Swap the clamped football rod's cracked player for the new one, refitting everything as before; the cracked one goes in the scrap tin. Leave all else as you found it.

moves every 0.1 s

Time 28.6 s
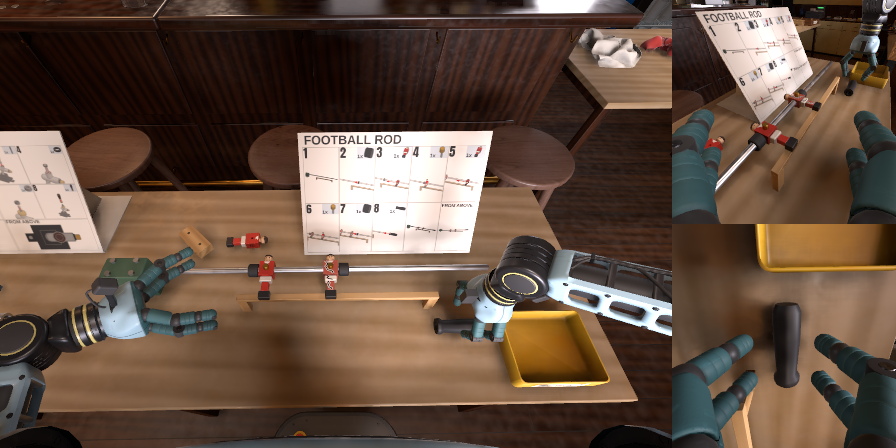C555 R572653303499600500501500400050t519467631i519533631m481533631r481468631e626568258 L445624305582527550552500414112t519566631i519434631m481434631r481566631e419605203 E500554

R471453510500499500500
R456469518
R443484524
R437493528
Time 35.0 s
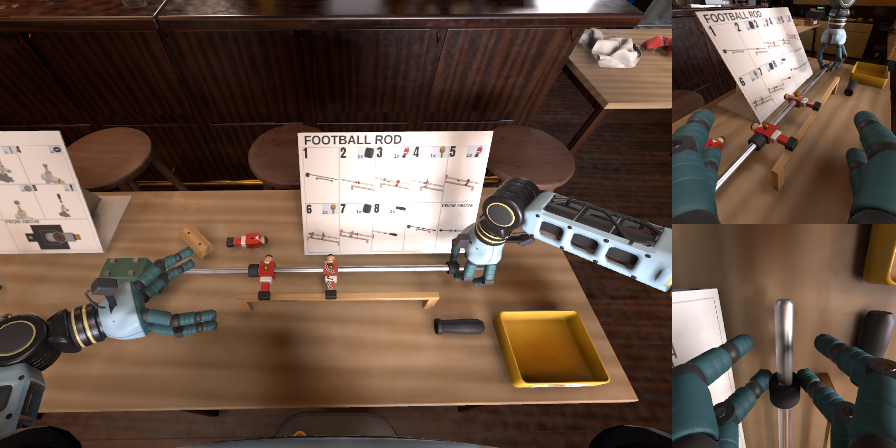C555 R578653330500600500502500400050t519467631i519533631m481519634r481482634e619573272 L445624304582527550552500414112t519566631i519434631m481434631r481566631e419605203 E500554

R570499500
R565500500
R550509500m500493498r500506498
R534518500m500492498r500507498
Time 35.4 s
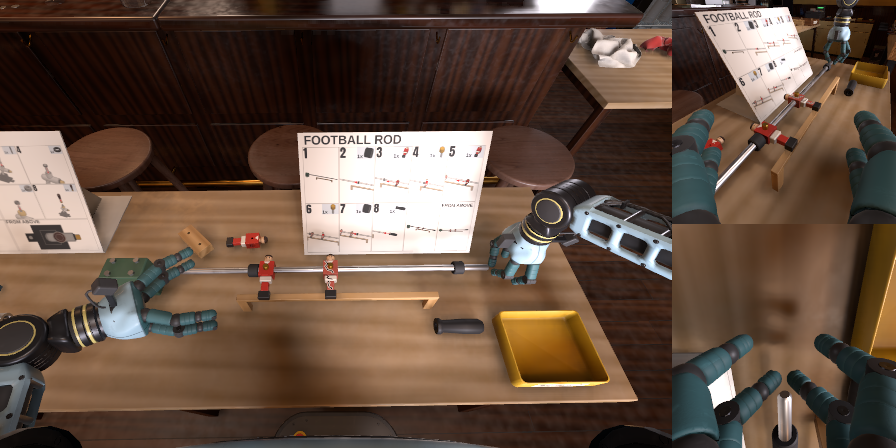C555 R597654331500600500502500400050t519467631i519533631m481510632r481490632e623569265 L444624304582527550552500414112t519566631i519434631m481434631r481566631e419605203 E500554

R517528499
R505532499r500503499
R497493499500500500500
hold
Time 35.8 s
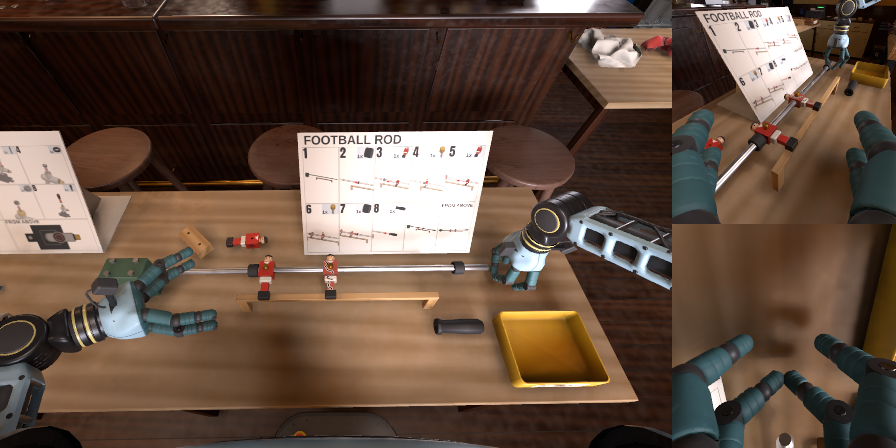C555 R601660330499600500502500400050t519467631i519533631m481507631r481493631e622572265 L444624304582527550552500414112t519566631i519434631m481434631r481566631e419605203 E500554

hold
hold
hold
Rt500501500m500519500r500481500
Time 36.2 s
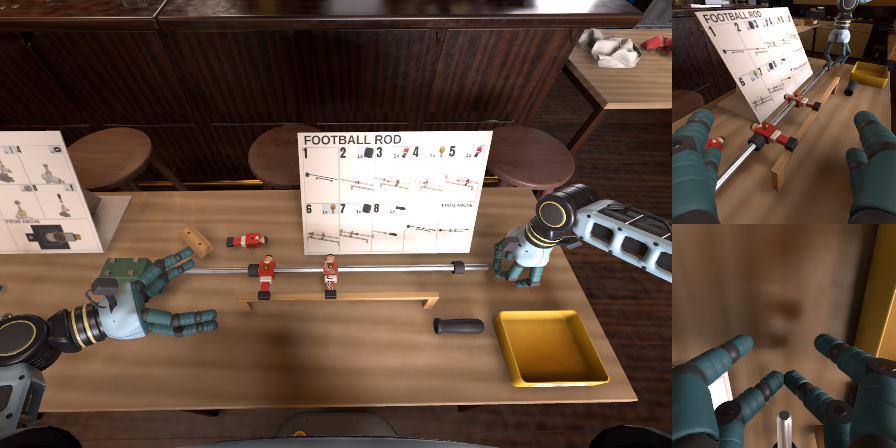C555 R600657331500600500502500400050t519467631i519533631m481507632r481493631e623570265 L445624305582527550552500414112t519566631i519434631m481434631r481566631e419605203 E500554

Rt500497500i500504500m500530500r500471500
hold
Rm500518499
hold
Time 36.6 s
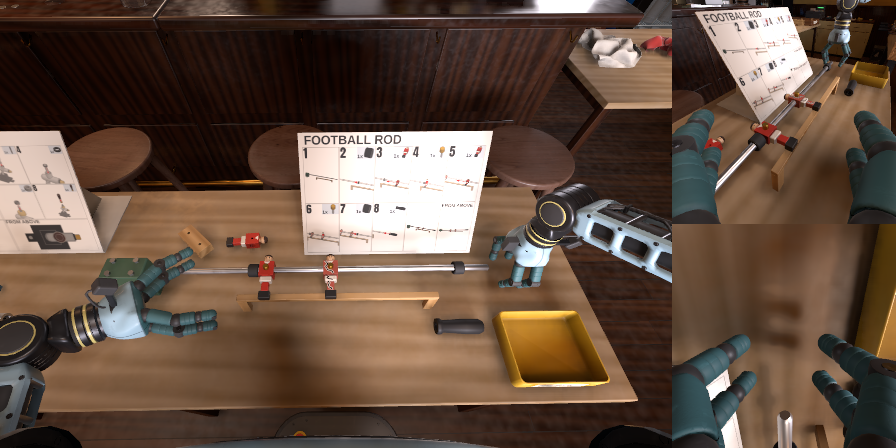C555 R600657331499600500502500400056t519464631i519536631m481535632r481465631e623570265 L445624304582527550552500414112t519566631i519434631m481434631r481566631e419605203 E500554

Rt500499500
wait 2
R498498499
R492496499
R482492499
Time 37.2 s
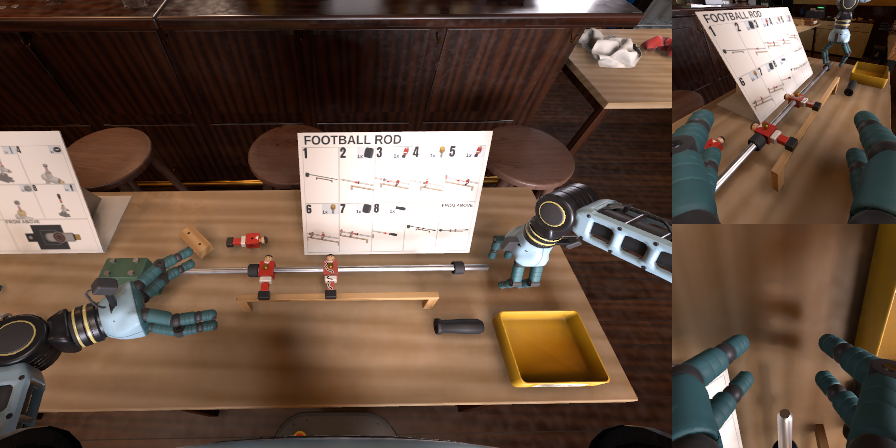C555 R600656330500600500502500400057t519464631i519537631m481537631r481464631e623570265 L444624304582527550552500414112t519566631i519434631m481434631r481566631e419605203 E500554

R467489499
R457488498
R453491498
R457495498
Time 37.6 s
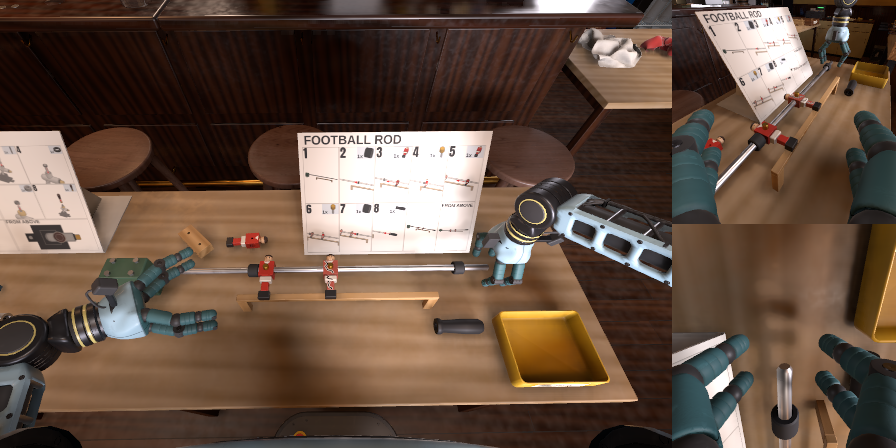C555 R589653330500600500502500400057t519464631i519537631m481537631r481464631e622571267 L445624304582527550552500414112t519566631i519434631m481434631r481566631e419605203 E500554

R466498499500500500500
R476499499
R484500499
R489500498
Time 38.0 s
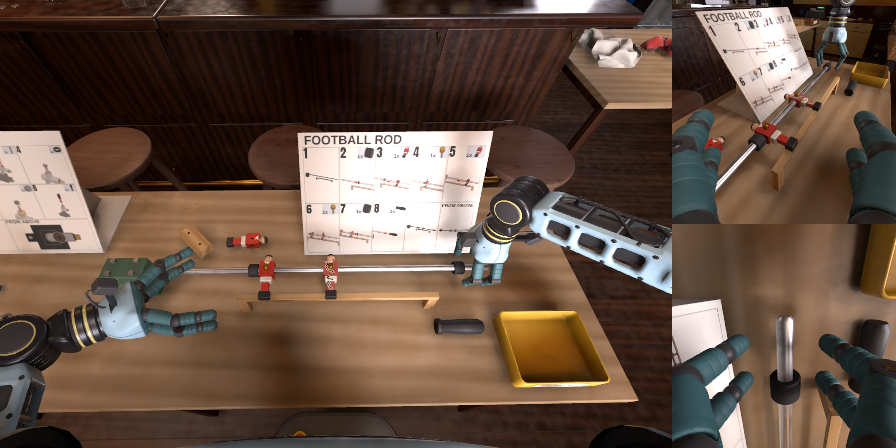C555 R578653330500600500502500400057t519464631i519537631m481537631r481464631e619573270 L445624304582527550552500414112t519566631i519434631m481434631r481566631e419605203 E500554

hold
hold
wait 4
R499499500
hold
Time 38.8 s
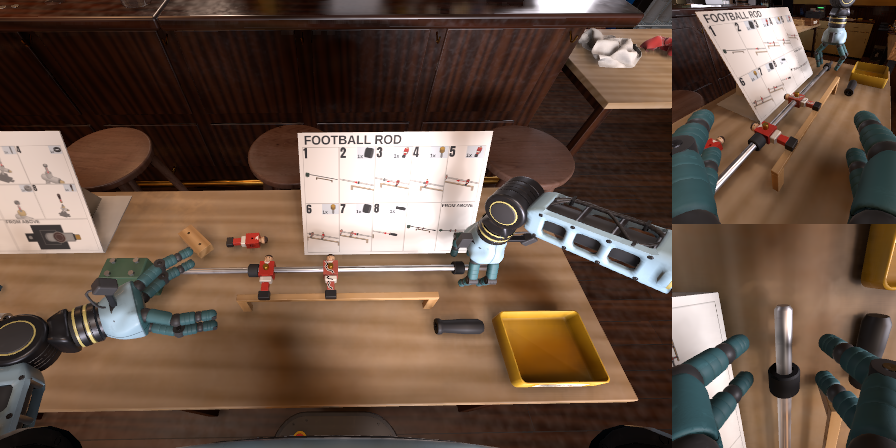C555 R577653330500600500502500400057t519464631i519537631m481537631r481464631e619573271 L445624304582527550552500414112t519566631i519434631m481434631r481566631e419605203 E500554

hold
hold
R501500498t500502500i500498500m500498500r500502500
R502501498t500504500i500494500m500495500r500505500
Rt500511498i500484497m500484497r500516497
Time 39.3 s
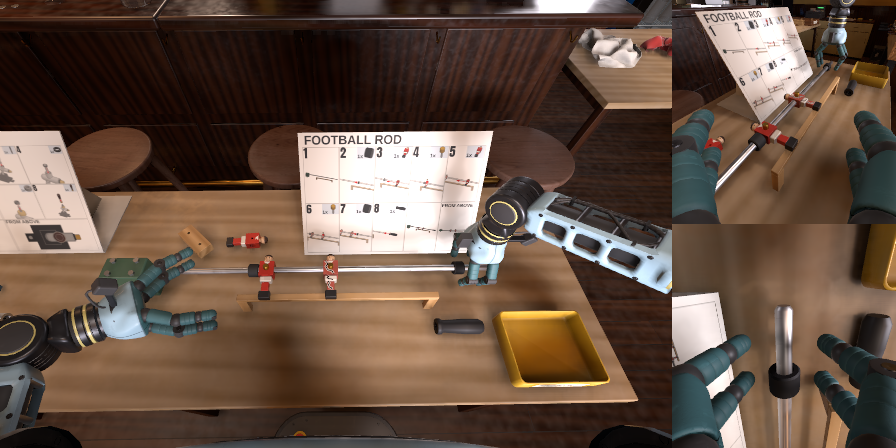C555 R577653330500600500502500400052t519466631i519534631m481534631r481466631e619573271 L445624304582527550552500414112t519566631i519434631m481434631r481566631e419605203 E500554

Rt500504499i500494499m500494499r500506499
Rt500499500i500501500m500501500r500499500
hold
hold
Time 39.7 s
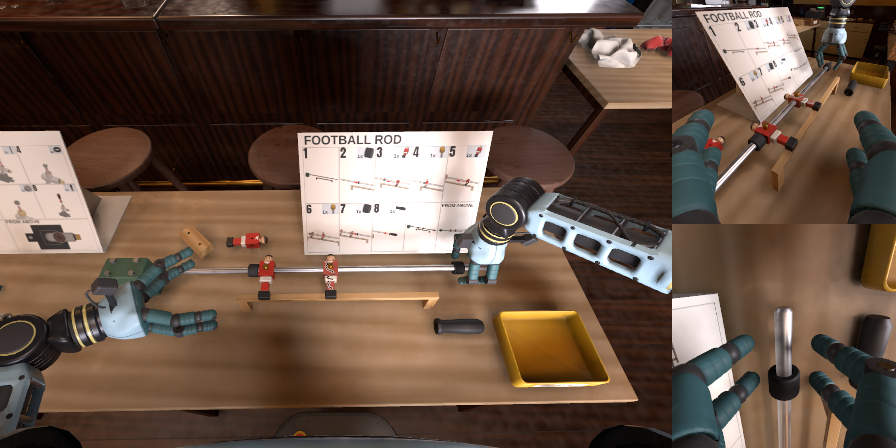C555 R577653330500600500502500400047t519467631i519531630m481531631r481469631e619573271 L445624304582527550552500414112t519566631i519434631m481434631r481566631e419605203 E500554

Ri500503501
Rm500491501r500509501
Rm500493502r500507502
Rm500493502r500507502
Rm500491501r500509501
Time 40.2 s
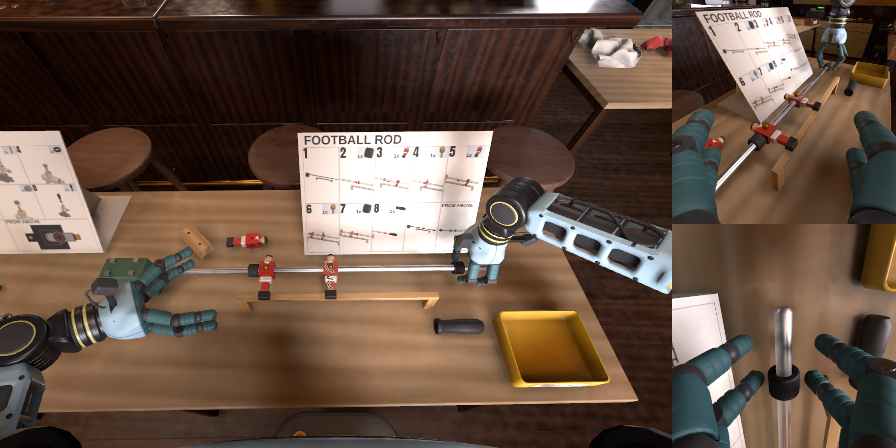C555 R577653330500600500502500400050t519467631i519533631m481526632r481474632e619573271 L445624304582527550552500414112t519566631i519434631m481434631r481566631e419605203 E500554

Rm500490500r500510500
Rm500489499r500511499
Rm500489499r500512499
Rm500488498r500512498
hold
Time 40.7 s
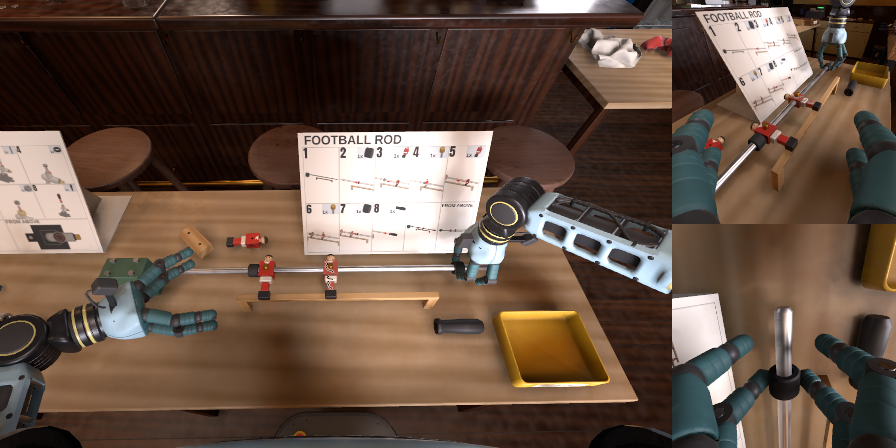C555 R577653330500600500502500400050t519467631i519533631m481520634r481480634e619573271 L445624304582527550552500414112t519566631i519434631m481434631r481566631e419605203 E500554

hold
R506500499
R514500499r500512497
R528500499
R542500500
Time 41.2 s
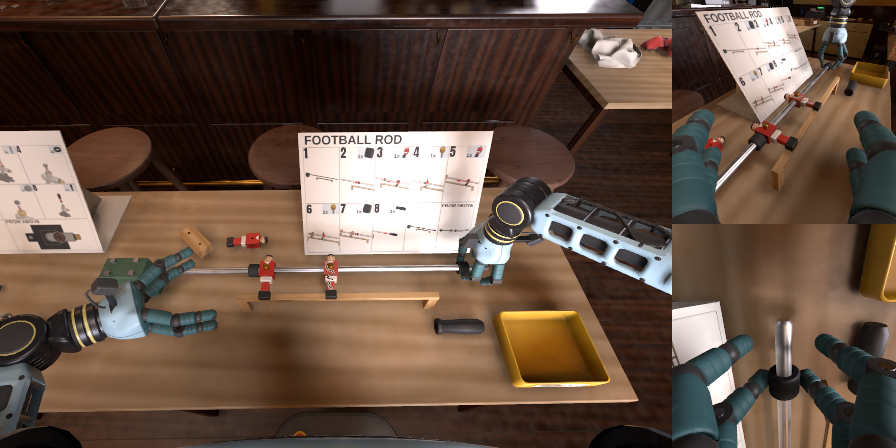C555 R581653330500600500502500400050t519467631i519533631m481520634r481480634e620573269 L445625304582527550552500414112t519566631i519434631m481434631r481566631e420605203 E500554

R551500500
R554501500
R544509499
R531518499
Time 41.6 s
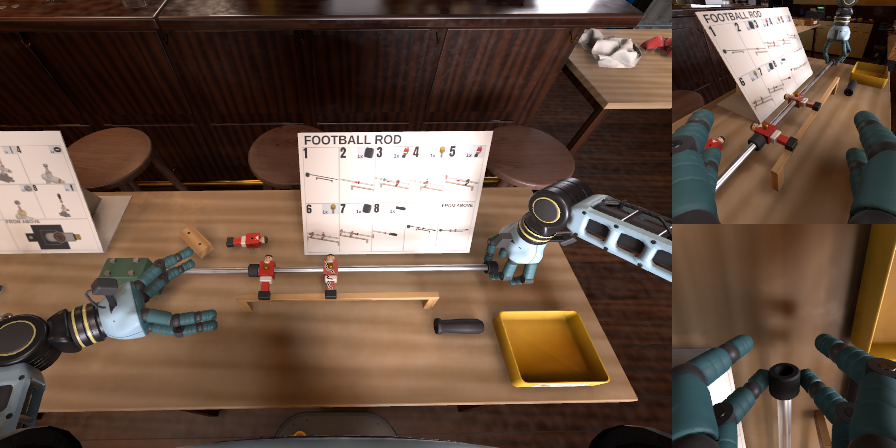C555 R597654330499600500502500400050t519467631i519533631m481520634r481480634e624570265 L445624305582527550552500414112t519566631i519434631m481434631r481566631e419605203 E500554

R516527500e496506504
R505531500
R500529500501500499500
R498523499
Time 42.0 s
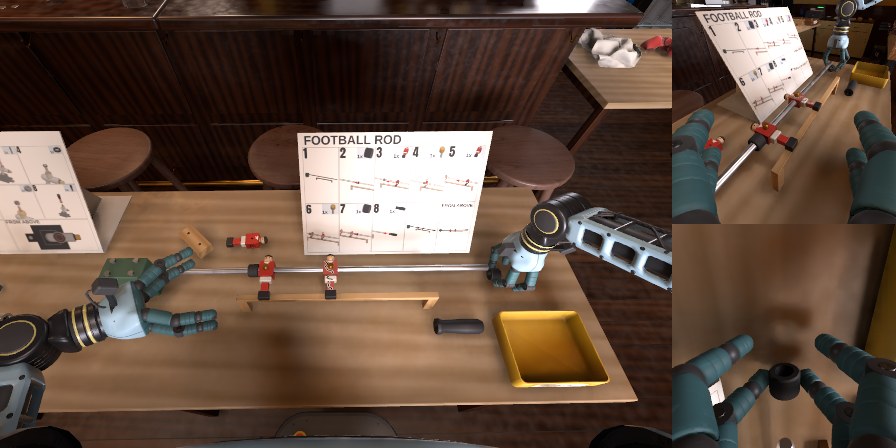C555 R601664330499600499502499400050t519467631i519533631m481520634r481481634e622573266 L445625304582527550552500414112t519566631i519434631m481434631r481566631e419605203 E500554

R499515499
R499510499
hold
hold
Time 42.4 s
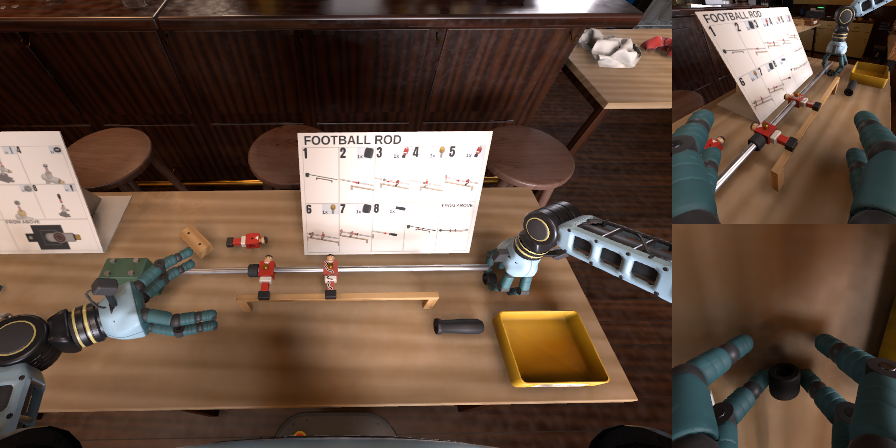C555 R601668330500600500502500400050t519467631i519533631m481520634r481481634e620575267 L445625304582527550552500414112t519566631i519434631m481434631r481566631e419605203 E500554

hold
Rm500491498r500509498 Lt500494500i500506500m500506500r500494500
R500500499m500497499r500503499 Lt500488500i500512500m500512500r500488500
Rt500499500i500501500m500501500r500499500 Lt500488500i500512500m500512500r500488500
Rt500496500i500504500m500503500r500497500 Lt500489500i500511500m500511500r500489500
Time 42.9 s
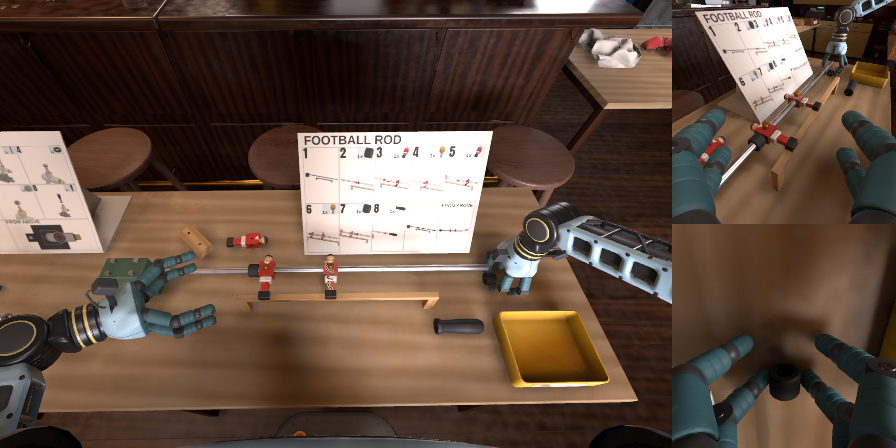C555 R601668331500600500502500400051t519467631i519534631m481521634r481479634e620575267 L445625304582527550552500414094t519554631i519445631m481445631r481555631e419605203 E500554

Rt500494500i500506500m500505499r500495499 Lt500489500i500511500m500511500r500489500
Rt500492500i500508500m500520497r500481497 Lt500489500i500511500m500511500r500489500
Rt500497500i500504500m500517497 Lt500489500i500511500m500511500r500489500
Rt500502500i500499500m500512498r500487498 Lt500489500i500511500m500511500r500489500
